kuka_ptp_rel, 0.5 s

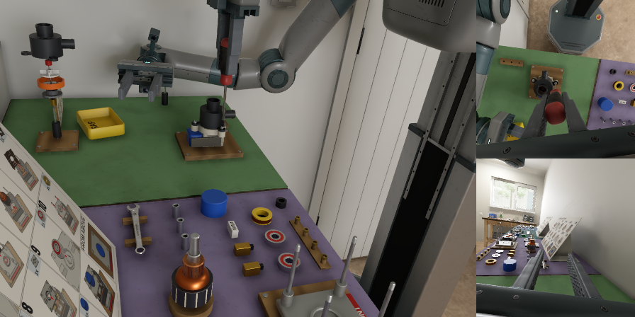R joints 22 13 7 74 99 -86 97, 655 -156 152, 26 97 0, 97 -26 0, 50. L joints 87 -2 -94 100 86 -87 -62, 462 -143 218, 0 0 -100, -27 96 0, 29. Torso joints 871. Base. Camera 734 712 484, -31 -82 -48, -95 30 10

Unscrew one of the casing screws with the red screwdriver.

R: PTP_REL {A1 0.01, A2 0.00, A3 -0.01, A4 0.10, A5 -0.01, A6 0.02, A7 0.12}
L: PTP_REL {A1 -0.19, A2 0.09, A3 -1.25, A4 0.30, A5 -0.58, A6 1.73, A7 -36.62}
L: GRIP(1.5)
